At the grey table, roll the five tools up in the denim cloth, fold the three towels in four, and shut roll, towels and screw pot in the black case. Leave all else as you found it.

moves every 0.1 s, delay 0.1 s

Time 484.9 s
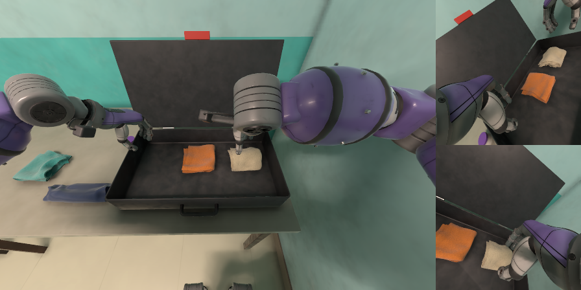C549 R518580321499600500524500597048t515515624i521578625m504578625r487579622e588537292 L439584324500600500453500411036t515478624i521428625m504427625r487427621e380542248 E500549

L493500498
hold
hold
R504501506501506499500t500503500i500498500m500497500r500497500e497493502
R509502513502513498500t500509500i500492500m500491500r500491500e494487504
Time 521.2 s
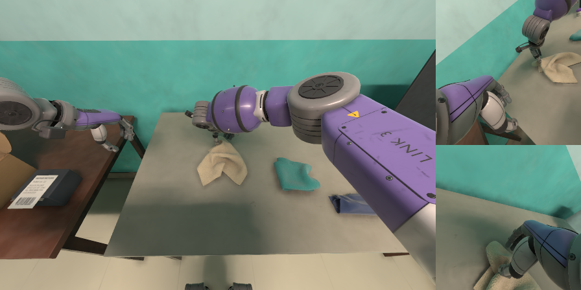C549 R506617360500600500567500575040t515519624i521574625m504575625r488575622e545538302 L428582323500600501458501409036t515478624i521428625m504427625r487427621e376535238 E500549

R503475499500497500500 L513504497500494500500
R505472498500496500500 L516505496499492500500
R507476496500495500500 L516505496499492500500
R508478495500492500500 L517506497500493500500
R510481493499489500500e523480498 L518506497500493500500
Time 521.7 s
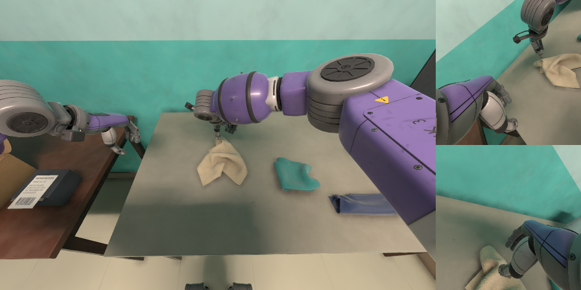C549 R508607359500600501562499578040t515519624i521574625m504575625r488575622e552531302 L434584321500600500468500405036t515478624i521428625m504427625r487427621e377538241 E500549

R513483489499487500500 L518505497500493500500
R515484485500485500500 L518505497500493500500
R518485480500485500500 L520506496500493500500
R521486477499486500500 L520506497500493500500
R523487473499485500500 L520506497500493500500
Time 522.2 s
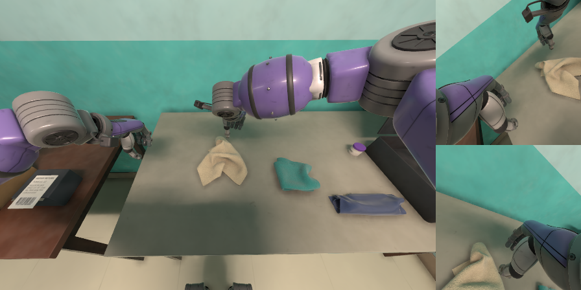C549 R515597352500600501540499591040t515519624i521574625m504575625r488575622e569521299 L444588320500600500481500402036t515478624i521428625m504427625r487427621e380544248 E500549

R526488469499485500500e543486480 L521506497500493500500
R528490466499485500500e543487476 L522506497500493500500
R530492463499485500500e546491471 L523506497500493500500
R532495461499486500500e548497466 L523506497500493501500
R532496461499486500500e548501461 L522505498500494501500
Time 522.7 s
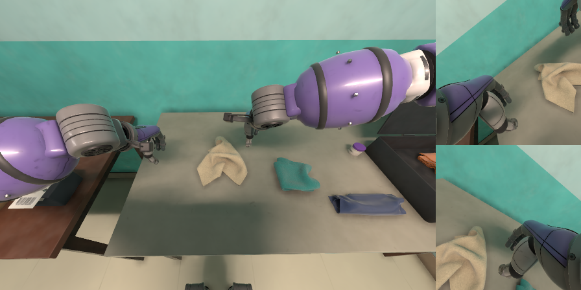C549 R529591335500600500513499599040t515519624i521574625m504575625r488575622e593514287 L456591318501600500494500400036t515478624i521428625m504427625r487427621e387553259 E500549

R521498475499491500500e529501473 L514503499500496500500
R507500491e509500491
Re499498499
R499500501500500500500 L499501500
hold
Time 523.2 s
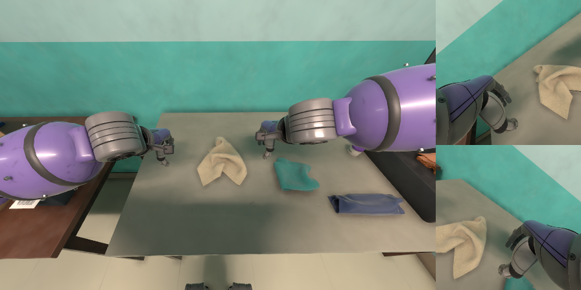C549 R538591324500600500500500600040t515519624i521574625m504575625r488575622e606515276 L462593318500600500500500400036t515478624i521428625m504427625r487427621e392557265 E500549

hold
R488517496500497500500t500503500i500498500m500498500r500496500 L517515499500505500500t500498500i500502500m500503500r500503500
R477534491500494500500t500505500i500496500m500496500r500494500 L533531497500510500500t500496500i500504500m500505500r500505500
R475539490500493500500t500505500i500496500m500496500 L537536497500511500500i500504500e521523512
R476536490500493500500t500505500i500496500m500496500r500497500e481521520 L536533497500511500500t500498500i500501500m500501500
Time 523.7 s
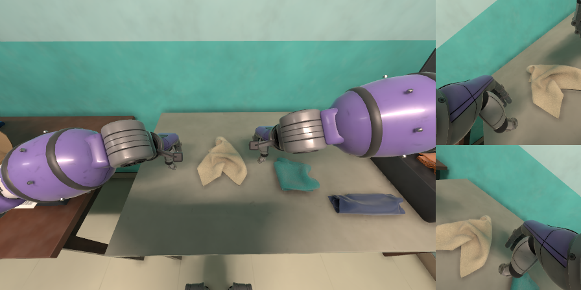C549 R533597322500600500495500600036t515522624i521572625m504573625r488571622e602519281 L469599317500600500493500400032t515477624i521429625m504430625r487430621e396562267 E500549

R478534490500493500500t500501500i501500500m500501500e483520517 L532530496500511500500t500490498i500505499m500503499
R481530492501492501500t500507498i500496499m500498499e485521512 L528527497501512500500t499500500i500501500m500501500
R484527493501492501500t500501500i500498500m500498500 L523525498501512499500t500494499i500504499m500503499
R488524495500493500500t500504499m500499500e494523504 L518523498500511499500t500504501i500499500m500499500
R492520496500493500500t501510498i500495499m500498500e500523499 L512519498500510500500
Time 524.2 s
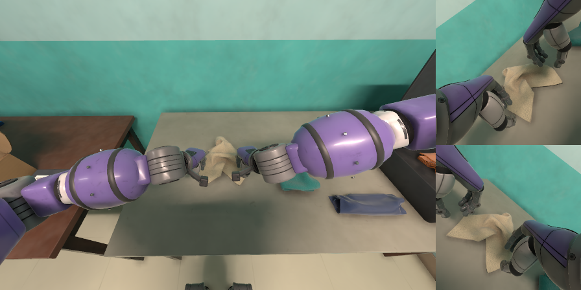C549 R522615317500600501481499598025t515529624i521567625m504569624r488568622e593530289 L485615315500600501472501404023t515471623i521434625m504434625r487432621e405571270 E500549

R495517498500493501500t500498500i500500501m500499500e501517498 L508516499501510500500i500498501
R498514499t500501500i500499500e500510499 L504513500
R500513499500499500500t499493502i500503501 L500512500500502499500
R500510500i500501500m500500501 L499510500
R500510500 L500510499
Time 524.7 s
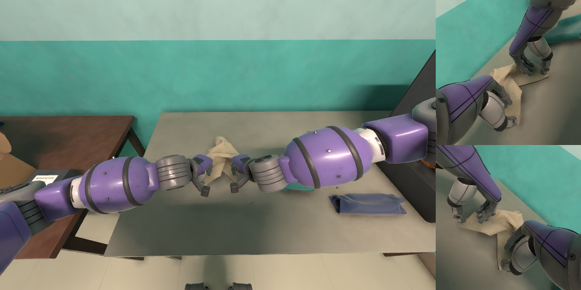C549 R520623316500600501472499596022t515530624i521566625m504568625r488568622e593538289 L489623315500600501459501409026t515474624i521432625m504433625r487432621e406573269 E500549

R500507501 L500507500
R500504500 L500505500
hold
R500502500500500500500 L500502500
Lm500500501
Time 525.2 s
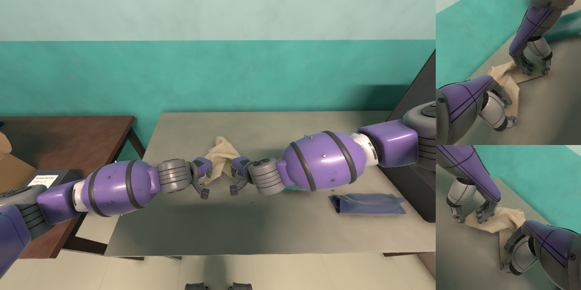C549 R520626316500600501472499596025t515527625i521567625m504567625r488568622e592540289 L489626315501600501459502409026t515474624i521433625m504433625r487432621e407574269 E500549

Ri500501500 Lt500500501
Rt500504500i500498500m500497500r500496500 Lt500498500i500503500m500502500r500503500
Rt500506500i500495500m500495500r500494500 Lt500496500i500505500m500505500r500505500
Rm500495500r500494500 Lt500495500
Rt500506500i500495500m500495500r500494499 Lt500495500i500505500m500505500r500505500
Rt500506500i500495500m500495500r500494500 Lt500496500i500505500m500505500r500505500
Rt500506500i500495500m500495500r500494500 Lt500495500i500505500m500505500r500505500
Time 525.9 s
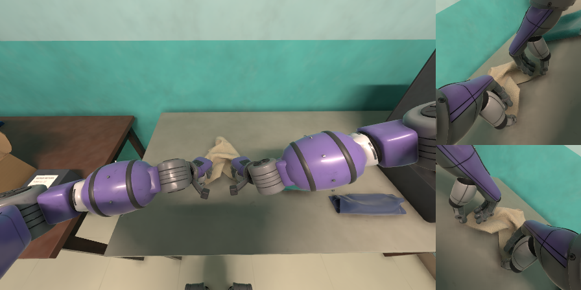C549 R519626316500600501472499596015t515532625i521562625m504562625r488561622e592540289 L489626315501600501459502409017t515470624i521438625m504438625r487437621e407574269 E500549

Rt501506500i500495500m500495500r500495500 Lt500495500i500506500m500505500r500505500
Rt501506500i500495500m500495500r500494500 Lt500495500i500506500m500505500r500505500
Rt500506499i500494500m500495500r500494500 Lt500495500i500506500m500505500r500505500
Rt500508499i500494500m500495500r500494500 Lt500495500i500507499m500505500r500505500
Rt500505499i500492499m500494500r500495499 Lt500494500i500507499m500505500r500505500
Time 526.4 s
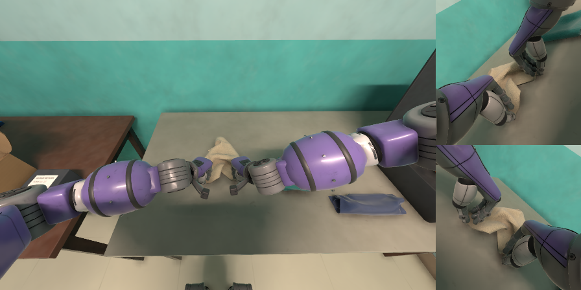C549 R519626316500600501472499596002t515538625i521556626m504555626r488552622e592540289 L489626315501600501459502409003t515464625i521445626m504446625r487445622e407574269 E500549

R501503499t501504499i500492498m500494500 Lt500494500i500506499m500505500r500505500
Rt501506498i499495498m500498499r500498500 Lt500493500m500505500r500505500
Rt502517494i498489496m500496497 Lt500493499
Rt503529489i498484494m500494496 Lt501491497i500504499m500502499
Rt504536484i498481491m501491495 Lt502478492i499511495m501506497
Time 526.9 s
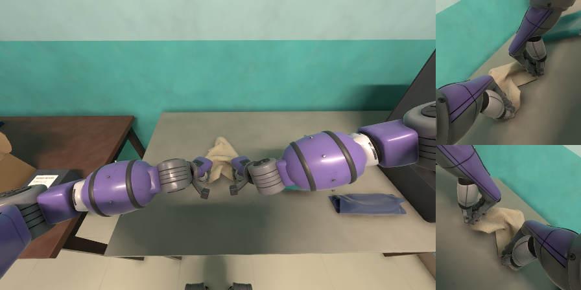C549 R519626316500600501472499596000t514537626i521551626m504551626r487547622e592540289 L489626315501600501459502409000t514460626i521451625m504452626r487453622e407574269 E500549

Lt504469487i498517493m501509496
Lt505467485i497518491m501509495
hold
hold
R501498500500499500500 L498498500500498501500
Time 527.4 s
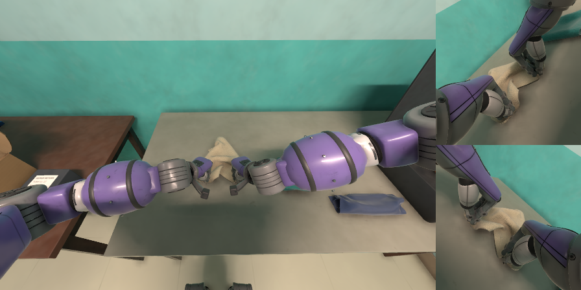C549 R519626316500600501472499596000t514540625i522551626m505550625r487547622e592540289 L489626315501600501459502409000t513454624i522451625m503454625r487453622e407574269 E500549

R501493500500498500500 L496493501500497501500
R501490501500498500500t505530486i497483492 L496488502500496500500
R501487501500498500500 L496486502500496500500t505473487
R502484501500498500500e503485499 L496485503500496500500
R503483501500498500500t505523488 L496483504500496500500
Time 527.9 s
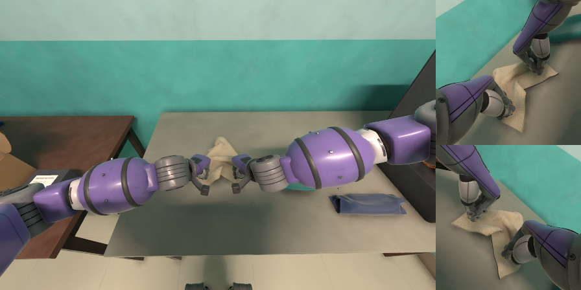C549 R520622316500600501469499595000t513549623i522548625m504551625r487547622e594537288 L488622315500600501464501407000t513453624i522451625m502454625r487453622e406573269 E500549

R503482504500500500500 L496482506500497500500t502504500i499499500m502496500r500496500
R503479506501502500500t503506497i498496498m500496498r500504500 L495480507501497500500e497489506
R505477509502503500500 L494477510502496499500t502503500
R506475513502504501500t503508497i499494498 L493474513502496499500t502488496i499508497m500502499
R506473515501504501500t504512496i499492497m500495498 L494473515501496500500t502489496m500502499
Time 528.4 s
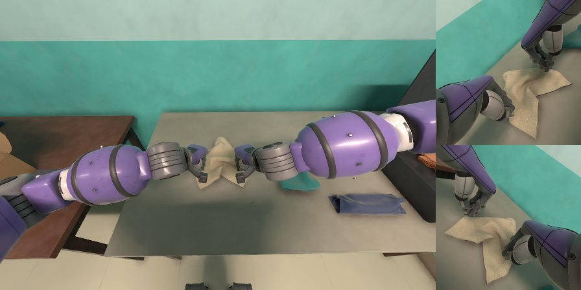C549 R522611319500600503471497595000t512547623i521550625m504551625r488550622e597529286 L485611319501600503471503404000t514457624i521448626m504451625r487450622e405569272 E500549

R507470518501504500500t503504498i500496498m500497499e503477496 L494471518501496500500t501497499i500503499m500499500
R507470520502504500500t502496500i500501500m499500500 L495470519502496500500t501500499i500502499
R505471520502504500500t501496500i501501500 L495471519502497500500
R504472520502503500500t501499500i501500500 L496472519502497499500t500498499i500503499
R503472520502503501500t501500500 L497472520502496499500
